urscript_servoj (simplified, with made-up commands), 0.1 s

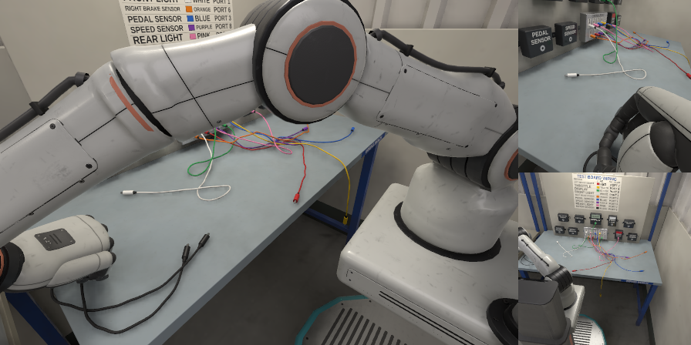R joints -59 61 56 -73 104 130, 571 493 18, 43 3 -90, 11 -99 2, 0, tips 25 57 156, 27 74 158, 9 64 89, -14 62 79, -31 60 72. Torso joints 488. Base. Camera 85 503 422, 57 -64 -52, -76 -65 -2
servoj([-1.0330, 1.0671, 0.9717, -1.2717, 1.8084, 2.2744])
rq_move(255)
set_thumb([0.025, 0.057, 0.156])
set_index([0.027, 0.074, 0.158])
set_middle([0.009, 0.064, 0.089])
set_ring([-0.014, 0.062, 0.079])
set_little([-0.031, 0.060, 0.072])
set_torso([0.488])
set_base([0.000, 0.000, 0.0000])

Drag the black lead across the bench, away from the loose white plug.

servoj([-1.0298, 1.0956, 0.9570, -1.2658, 1.7941, 2.3019])
set_thumb([0.027, 0.078, 0.143])
set_index([0.031, 0.053, 0.143])
set_little([-0.031, 0.060, 0.071])
